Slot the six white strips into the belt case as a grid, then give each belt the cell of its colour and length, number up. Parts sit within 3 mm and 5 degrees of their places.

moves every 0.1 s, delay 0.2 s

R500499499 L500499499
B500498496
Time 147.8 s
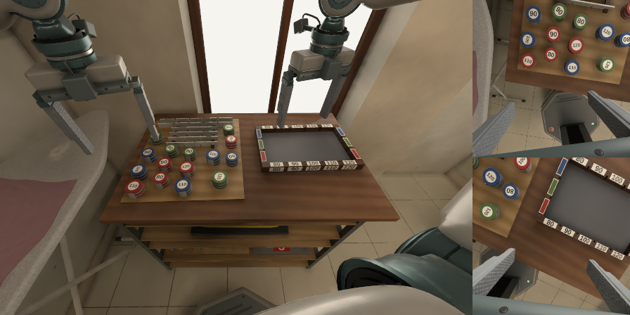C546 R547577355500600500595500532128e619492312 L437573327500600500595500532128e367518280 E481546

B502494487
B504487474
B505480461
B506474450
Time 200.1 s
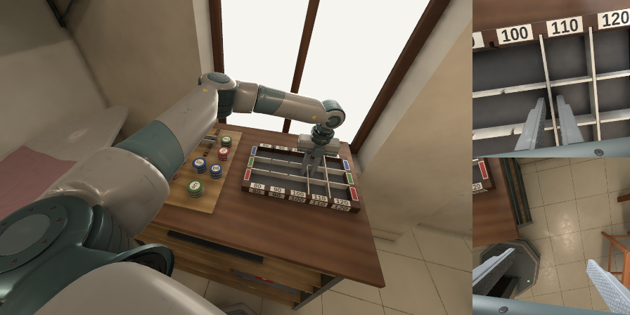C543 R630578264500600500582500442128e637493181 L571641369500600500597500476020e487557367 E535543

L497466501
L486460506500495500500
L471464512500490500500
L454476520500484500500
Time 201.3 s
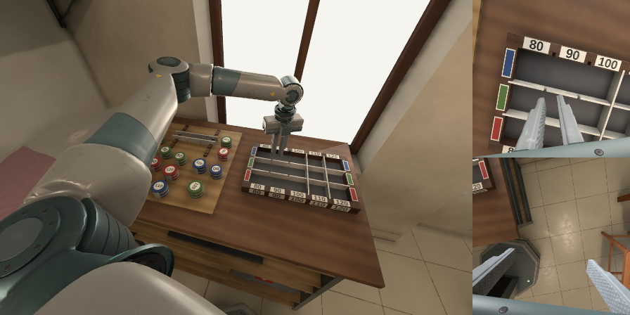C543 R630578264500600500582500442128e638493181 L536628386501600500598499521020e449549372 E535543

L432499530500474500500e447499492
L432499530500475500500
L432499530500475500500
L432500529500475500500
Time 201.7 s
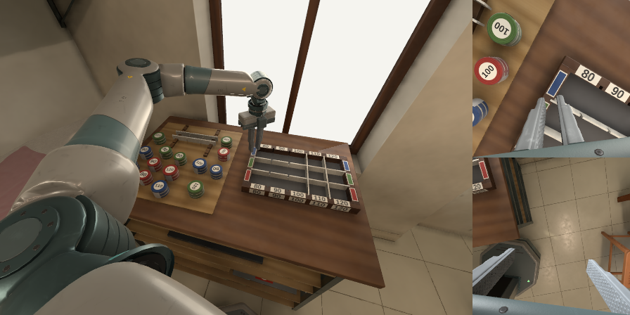C543 R630578264500600500582500442128e638493181 L515628396500600500588500547020e431549370 E535543

L432499529500475501500
L432499529500475501500
L432499530500475501500
L432499530500474500500e467501486
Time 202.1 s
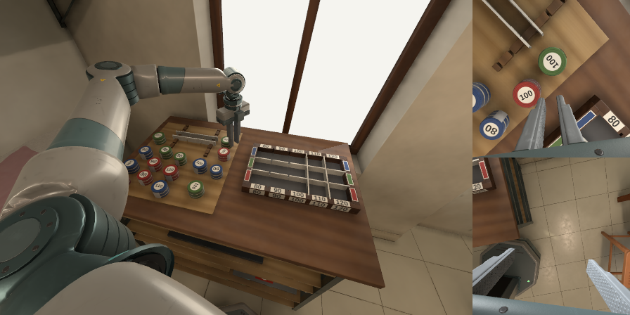C543 R630578264500600500582500442128e638493181 L493628405500600500572500569020e416551366 E535543

L432499530500474500500
L432499530501474500500
L434500529501476501500
L442504525501478501500
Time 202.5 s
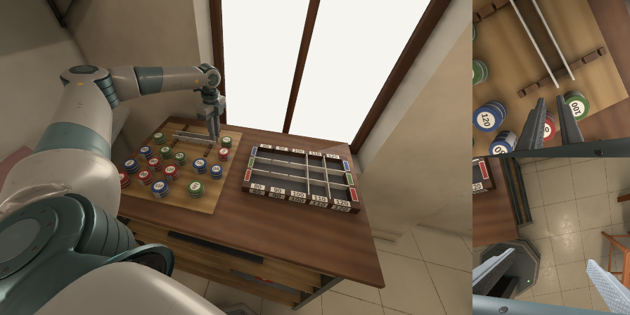C543 R630578264500600500582500442128e638493181 L472628415501600500550500587020e405551361 E535543

L453507520500482501500
L470507512500488500500
L484504506
hold
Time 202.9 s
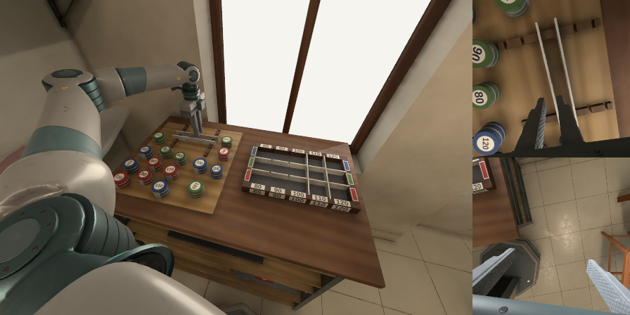C543 R630578265500600500582500442128e638493181 L454630424500600500528500596020e400552358 E535543

hold
hold
hold
hold
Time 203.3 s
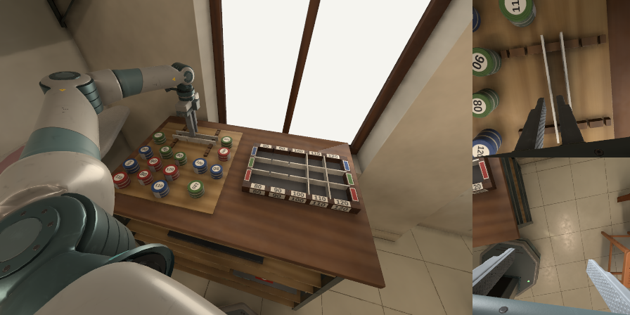C543 R630578265500600500582500442128e638493181 L452631425500600500525500597020e400553358 E535543

hold
L502498498
hold
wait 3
L495506500
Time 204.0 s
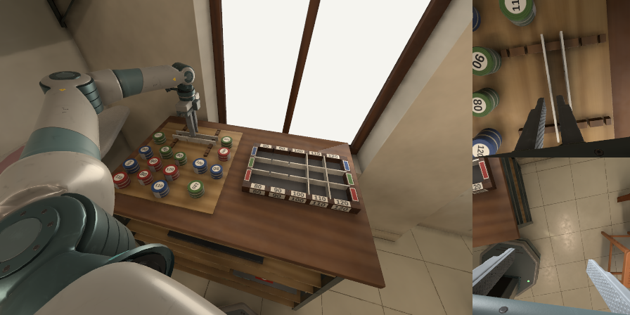C543 R630578265500600500582500442128e638493181 L452631425500600500525500597020e400553358 E535543

L491513501
L491521501
L494525501
L498524500
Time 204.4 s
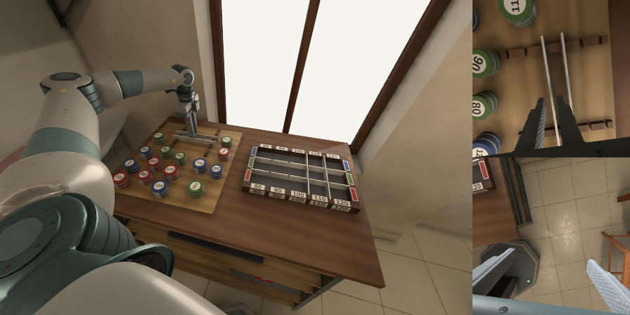C543 R630578265500600500582500442128e638493181 L450634425500600500525500597020e399554358 E535543

L500519499e504503503
L500511499
L500505499
hold
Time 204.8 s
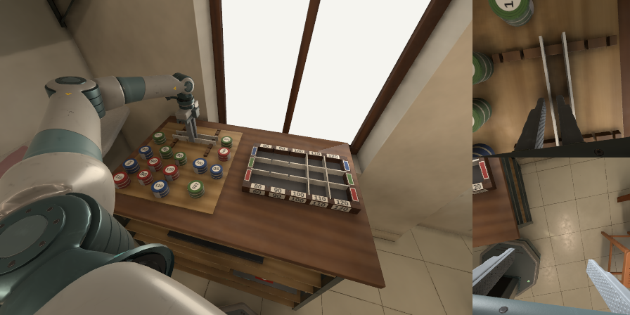C543 R630578265500600500582500442128e638493181 L450641425500600500525500597020e400556358 E535543

hold
hold
L500498499500500500480
hold
hold
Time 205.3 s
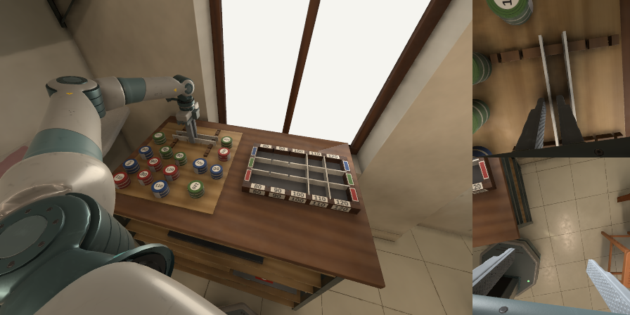C543 R630578264500600500582500442128e638493181 L450642425500600500525500597020e400556358 E535543

hold
L500496499
L500485499
L500471498
L503463497501502500500
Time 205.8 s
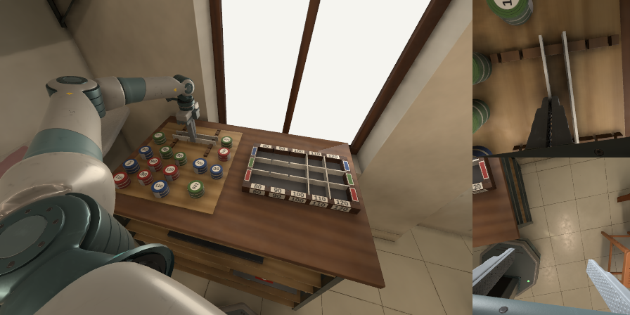C543 R630578264500600500582500442128e638493181 L450641425500600500525500597003e400555358 E535543

L508461494501505500500
L523469487500512501500
L539476480500518501500
L554485473500523501500
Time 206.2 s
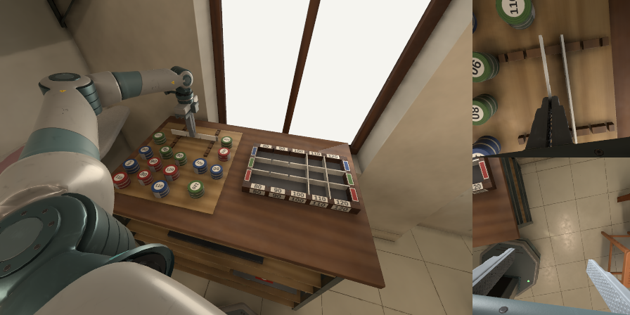C543 R630578264500600500582500442128e638493181 L451631425500600501527499596003e399552357 E535543

L562491470500525500500e524494513
L565495467499526500500e529494515
L566497466499527499500e531493515
L566499465499527500500e535496516
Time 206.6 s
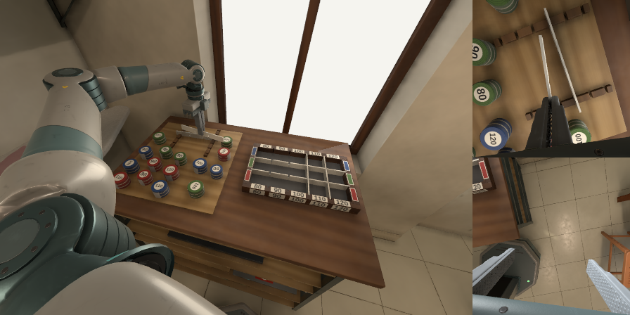C543 R630578265500600500582500442128e638493182 L467626417499600501550500587003e405550361 E535543

L566499466500527499500e537498516
L567499466500527499500e540499516
L566499466500527499500e545497516
L566499466500527500500
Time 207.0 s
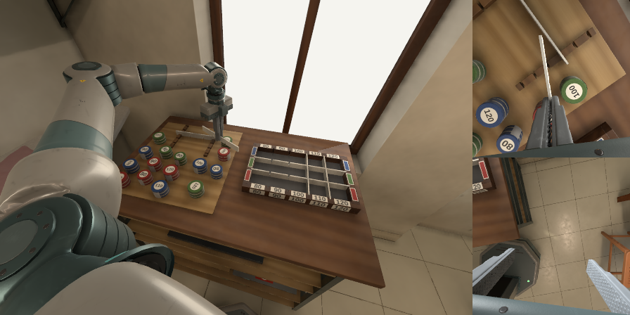C543 R630578265500600500582500442128e638493181 L488626406500600500573500568003e416549365 E535543

L566499466500527500500
L566499466500528500500
L566499466500528500500
L566499466500527499500
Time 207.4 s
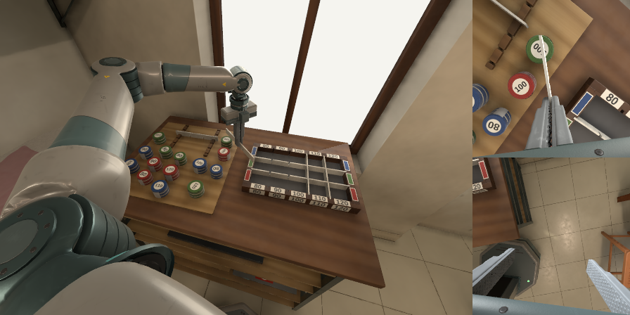C543 R630578264500600500582500442128e638493181 L509626396500600501590500544003e431548370 E535543

L566498467500527499500
L566499467500527499500e561499504
L565500467500527500500e562498501
L562502468500526500500
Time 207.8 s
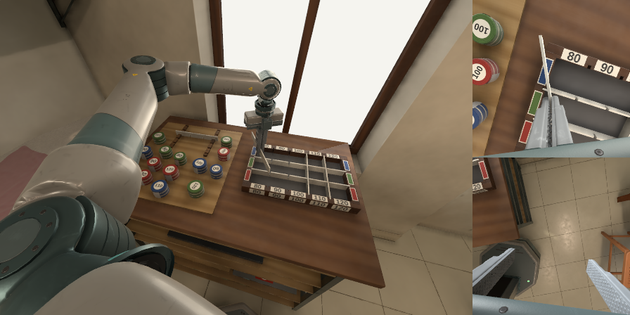C543 R630578264500600500582500442128e638493181 L530626386500600501599500515003e449548372 E535543

L556506471500524500500
L541513478500520499500
L524518487500515499500
L510515494500509499500
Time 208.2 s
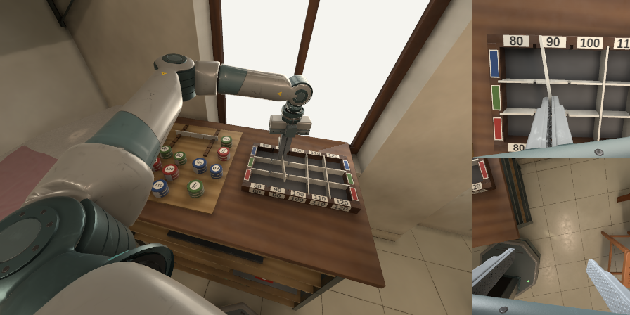C543 R630578264500600500582500442128e637493181 L549627376499600500599501486003e467548372 E535543

L503509498
hold
hold
hold
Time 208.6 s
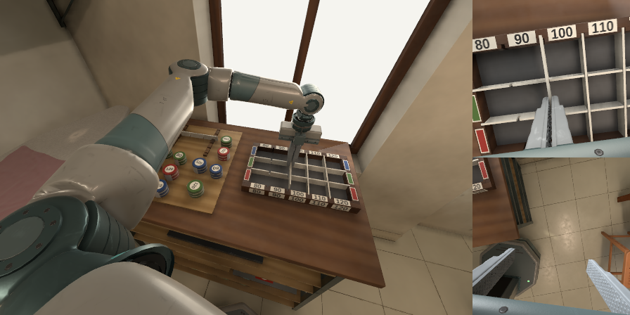C543 R630578264500600500582500442128e637493181 L554631373500600500597500476003e469551371 E535543

hold
hold
hold
L497499500
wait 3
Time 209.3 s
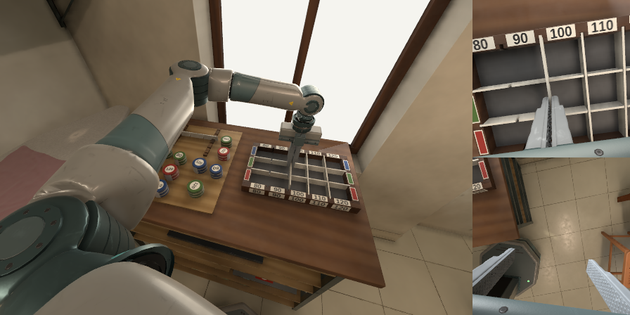C543 R630578264500600500582500442128e637493181 L554632374500600500597500476003e469551371 E535543

L499499500
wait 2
L499501500
L499504500
L499506500
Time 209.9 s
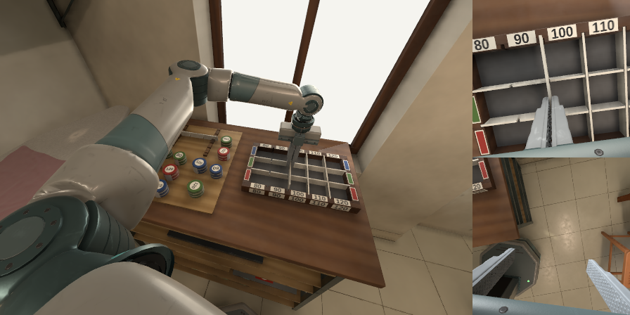C543 R630578264500600500582500442128e637493181 L554632374500600500597500476003e469551371 E535543

L499507500
L499509499
L499510499
L499513499
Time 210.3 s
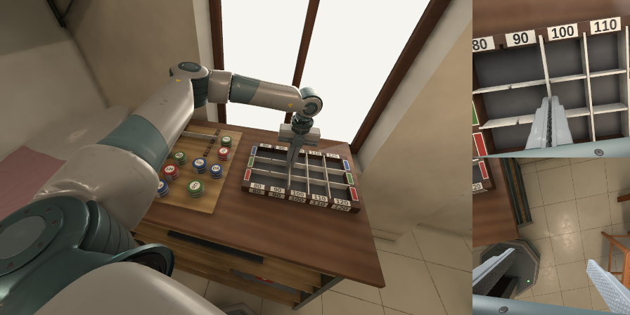C543 R630578264500600500582500442128e637493181 L554634374500600500597500476003e469552371 E535543

L499515499
L499515500
L499513500
L499508500
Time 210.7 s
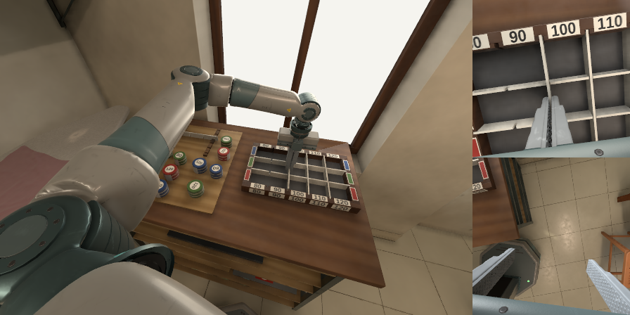C543 R630578264500600500582500442128e637493181 L554639374500600500597500476003e470555371 E535543

hold
hold
hold
L499501499500500500517
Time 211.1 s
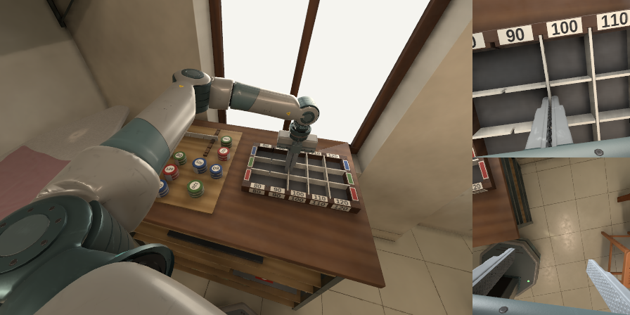C543 R630578264500600500582500442128e637493181 L554640374500600500597500476003e470556372 E535543

hold
hold
hold
L499490499
L499473500
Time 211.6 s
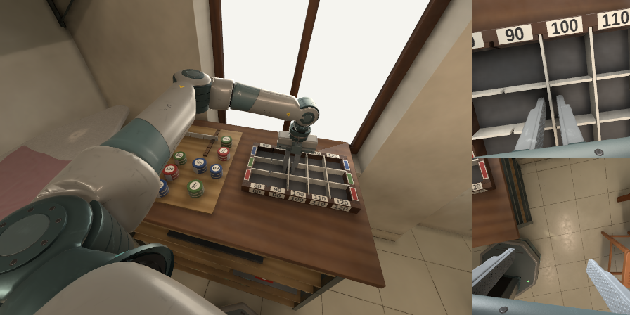C543 R630578264500600500582500442128e637493181 L554641374500600500597500476020e470556371 E535543

L492462504500497500500
L480460511500492500500e481478502
L465469519500486500500e468483503
L452481527500480500500e457489503
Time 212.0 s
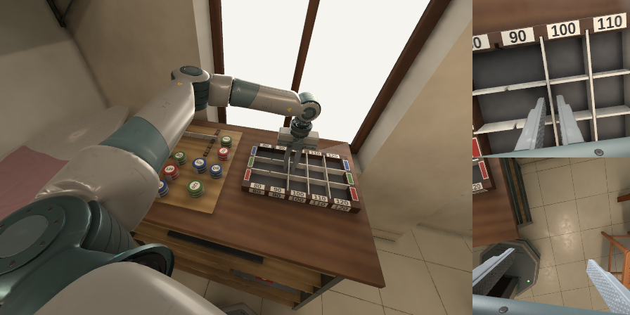C543 R630578264500600500582500442128e637493181 L553634374500600500597500477020e467551372 E535543

L443492532500476500500e450496502
L439498535500473500500e448499500
L437499536500472500500e447500498
L437499536500472500500
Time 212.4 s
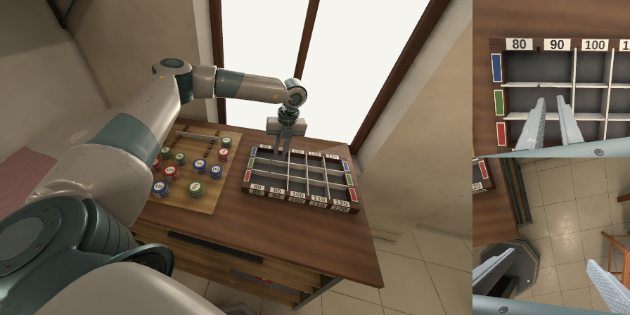C543 R630579264500600500582500442128e638493181 L539629383500600500600500498020e452550373 E535543

L437498536500472500500
L437499536500472500500
L437499536500472500500
L437500536500473500500
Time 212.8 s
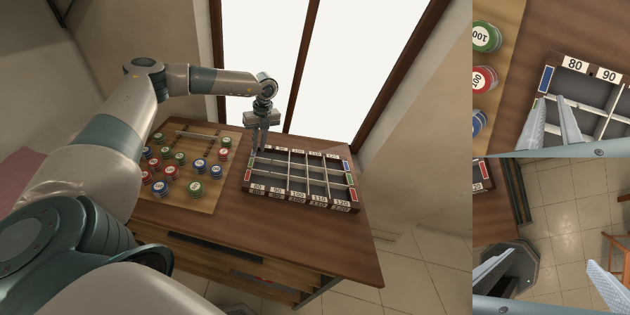C543 R630578264500600500582500442128e638493181 L519628395500600500596500529020e435550371 E535543

L437499535500473501500e463500490
L437499535500473501500
L438499535500472501500
L438499535500472500500
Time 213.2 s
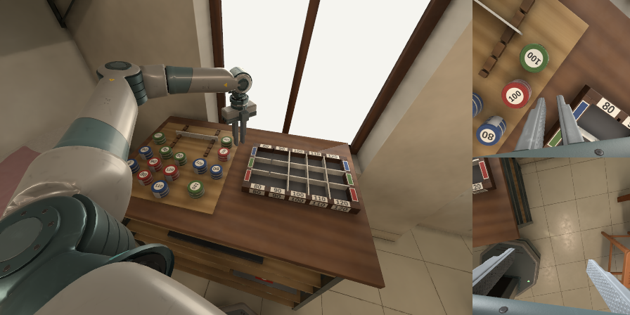C543 R630578264500600500582500442128e638493181 L499628406500600500583500556020e422550368 E535543

L438499536501472500500
L437499536501472500500
L437499536501472501500e483500493
L438499535500472501500
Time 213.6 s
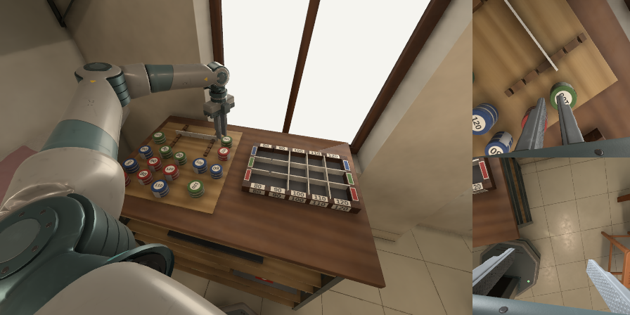C543 R630578264500600500582500442128e638493181 L480628418501600500561500579020e413551364 E535543

L443501532500474501500
L451506528501478500500
L464508520501484500500
L479506511
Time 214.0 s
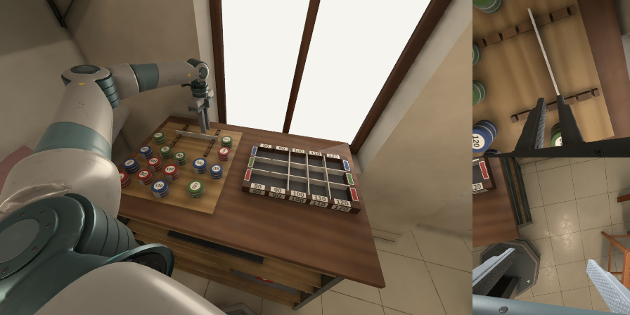C543 R630578264500600500582500442128e638493181 L461628429500600499535501594020e409551362 E535543

L491502504
hold
hold
hold
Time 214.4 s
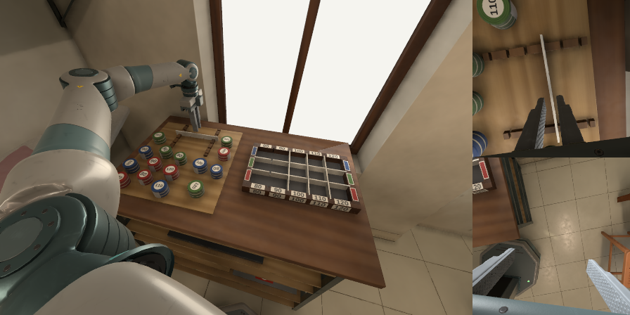C543 R630578264500600500582500442128e638493181 L454631433500600500525500597020e408552362 E535543

hold
hold
L501498498
L502498498500499500500
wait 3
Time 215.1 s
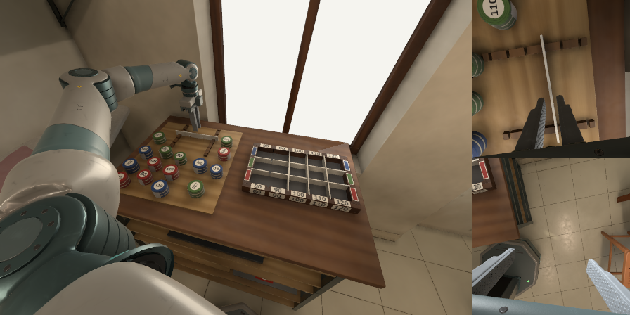C543 R630578264500600500582500442128e638493181 L454631433500600500525500597020e408552362 E535543

hold
L495505500
L491513501
L491521501
L494525500
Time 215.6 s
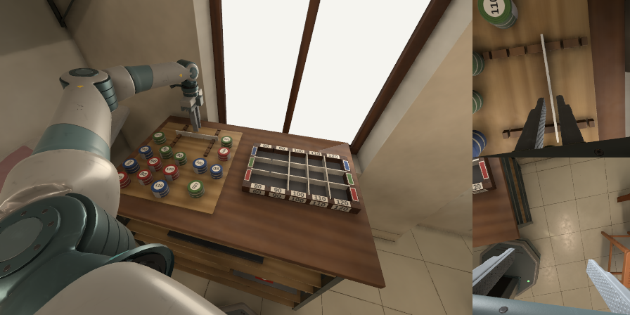C543 R630578264500600500582500442128e638493181 L453632434500600500524500597020e408553362 E535543

L497524499
L499519499
L500512499
hold
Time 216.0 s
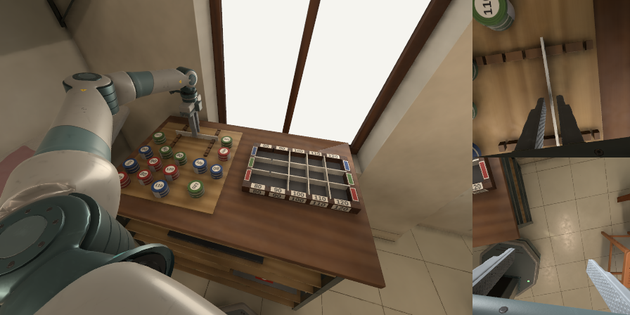C543 R630578264500600500582500442128e638493181 L452639434500600500524500597020e408556362 E535543

hold
hold
hold
L500499498500500500480
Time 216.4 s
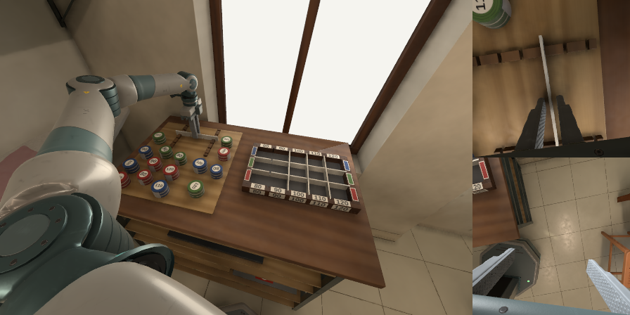C543 R630578264500600500582500442128e638493181 L452641434500600500524500597020e408557362 E535543

hold
hold
L500498499
L500491499
L500478499
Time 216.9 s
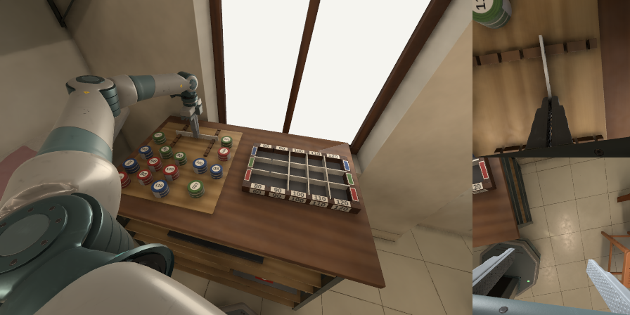C543 R630578264500600500582500442128e638493181 L452642434500600500524500597003e408557362 E535543

L501466498500502500500
L504461496500504500500
L513464490500509501500
L527472482500516501500e504486501
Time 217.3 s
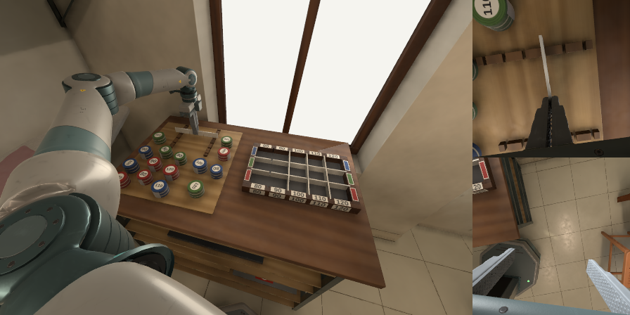C543 R630578264500600500582500442128e638493181 L452634434500600500526500597003e407554362 E535543

L541480472500522501500
L552488466500527500500
L557493461500529500500
L560497459500530499500
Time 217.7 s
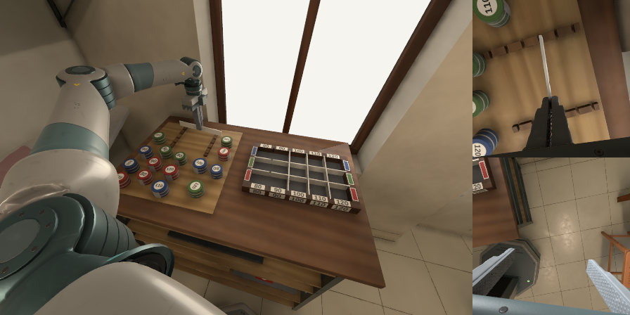C543 R630578264500600500582500442128e638493181 L463627427499600501545500589003e408550362 E535543

L560498459499530499500
L560499459499530499500
L561499459499530500500e531495512
L561499459500530500500
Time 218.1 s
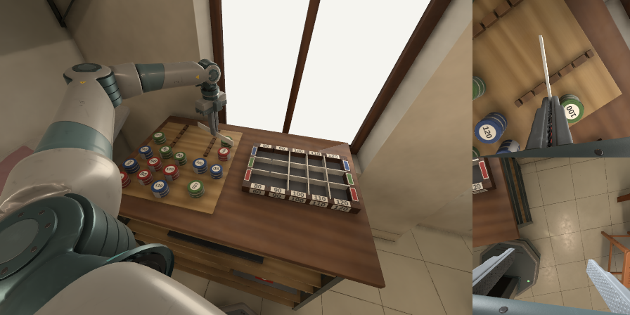C543 R630578264500600500582500442128e638493181 L482626415500600500571500570003e413550364 E535543

L561498459500530500500
L560499459500530499500
L560499459499530499500
L560499459499530500500
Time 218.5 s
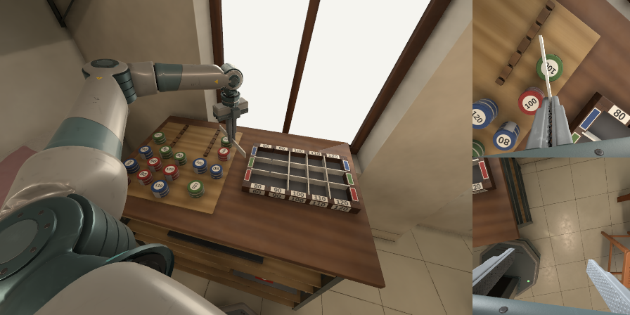C543 R630578264500600500582500442128e638493181 L501626402500600501590500543003e423549368 E535543

L560499459500530500500e548496510
L560499459500531500500
L558501461500530499500
L555503463500528499500
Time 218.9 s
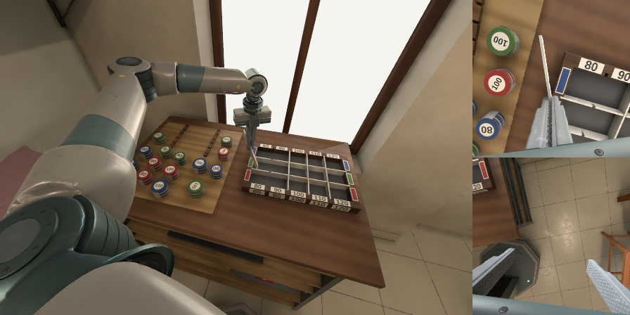C543 R630578264500600500582500442128e638493181 L520626389500600501599500511003e437548371 E535543

L544509470500524499500
L529516479500519500500
L514518489500514500500
hold
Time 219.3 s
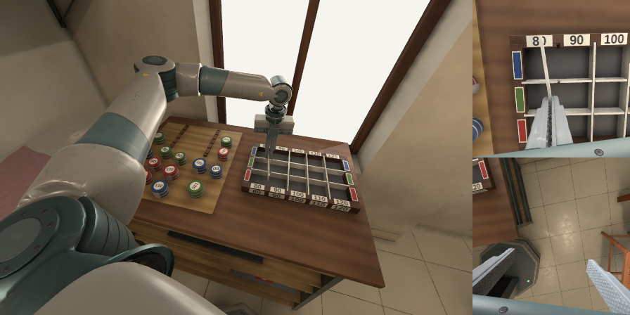C543 R630578264500600500582500442128e637493181 L535629379500600501598500482003e451549373 E535543

L501506498
hold
hold
hold
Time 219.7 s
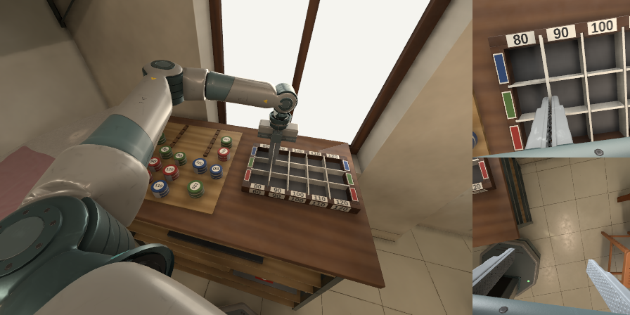C543 R630578264500600500582500442128e638493181 L537632378500600500597500476003e453551373 E535543

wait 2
L498499500
L497499500
hold
L498499500
hold
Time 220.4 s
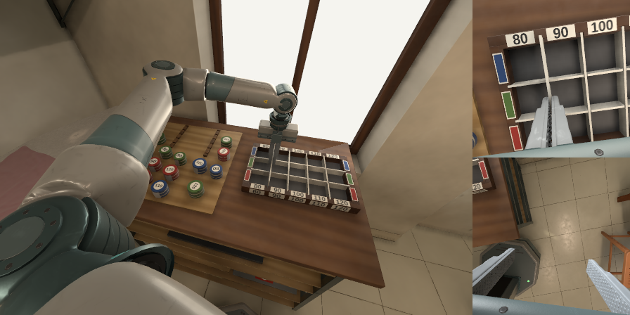C543 R630578264500600500582500442128e638493181 L536632378500600500597500476003e452551373 E535543

hold
L499502500
L499504500
L499506500
L500507499
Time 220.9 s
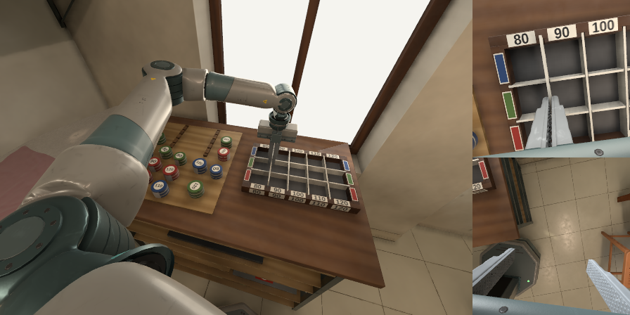C543 R630578264500600500582500442128e638493181 L536633378500600500597500476003e452551373 E535543

L500509499
L500510499
L499513499
L499515499
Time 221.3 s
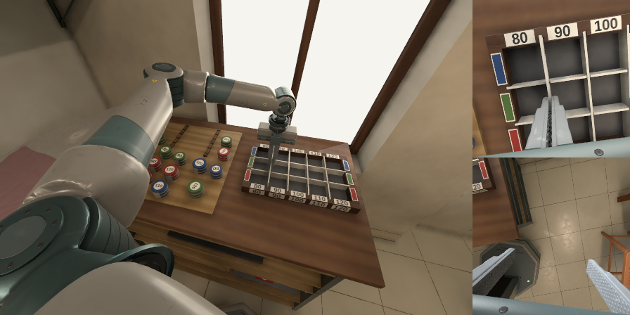C543 R630578264500600500582500442128e638493181 L536636378500600500597500476003e452553373 E535543

L499515499
L499513500
hold
hold
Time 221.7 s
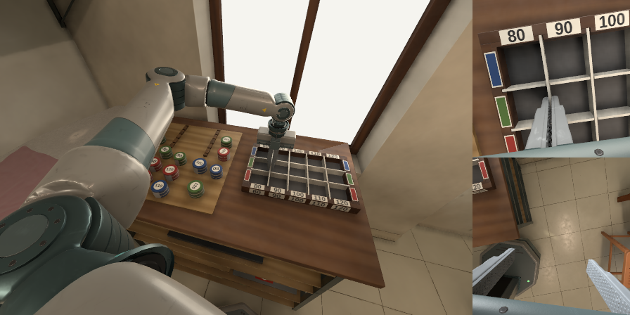C543 R630578264500600500582500442128e638493181 L536640378500600500597500476003e453556373 E535543

hold
hold
L499502499500500500517
hold
hold
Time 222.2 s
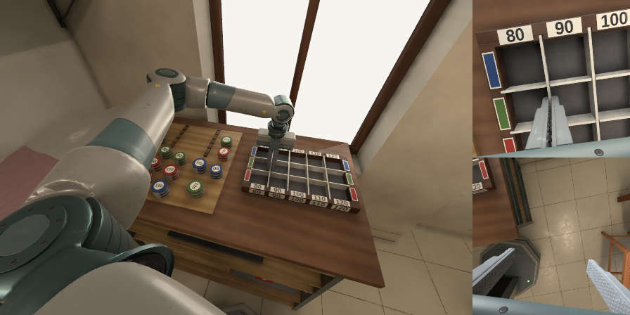C543 R630578264500600500582500442128e638493182 L536641378500600500597500476005e453556373 E535543

hold
L500495499
L500481499
Re501500503 L498466499500500499517e497481500
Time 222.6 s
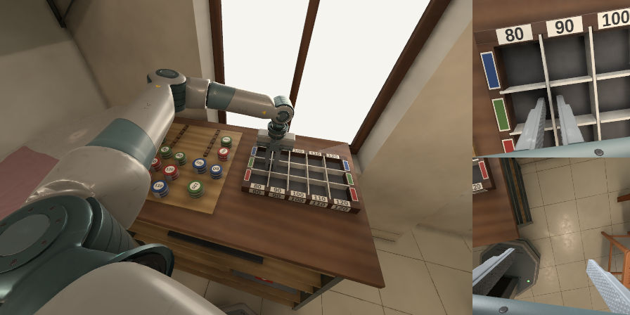C543 R630578264500600500582500442128e638493181 L536642378500600500597500476020e453556373 E535543

L487459495
L472462490500500500522
L456474483
L445486479500500500517
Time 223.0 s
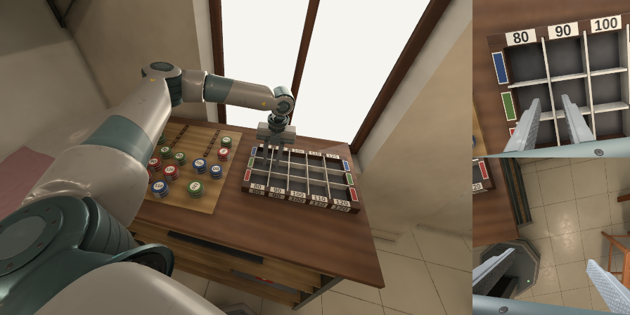C543 R630578264500600500582500442128e638493181 L533631377501600500597499476053e448550372 E535543

L439494476
L436498475
L436499475
L435500475e439501481
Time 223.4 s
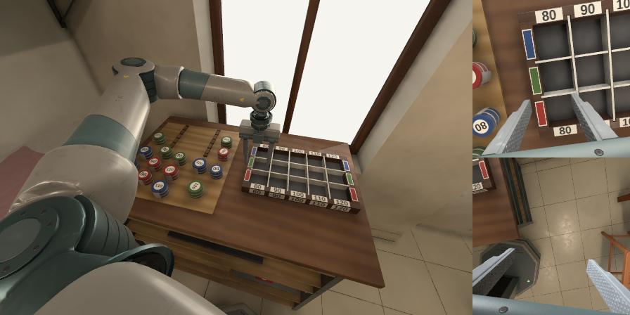C543 R630578264500600500582500442128e638493181 L516628371501600501597499476070e431549370 E535543

L436500475e439500478
L436500475
L436499474
L436499474
